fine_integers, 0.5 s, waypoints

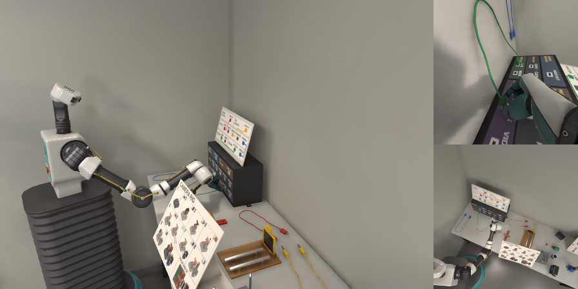R 678 -363 52, 66 -17 -73, 28 96 2, 1, tips 16 35 124, 16 58 125, 7 45 62, -10 43 56, -22 42 51. Base. Camera -176 -1496 824, 56 76 -33, 80 -60 -2
67790,-36293,5236,3415,23718,-1085,123,1568,3536,12402,1614,5823,12537,652,4495,6243,-1050,4293,5582,-2205,4218,5094,0,0,0

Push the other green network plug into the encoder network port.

68772,-36670,5294,3100,23719,-1004,0,2053,7272,10420,2415,2006,10234,645,4446,6284,-1070,4320,5553,-2146,4175,5098,-2,0,1
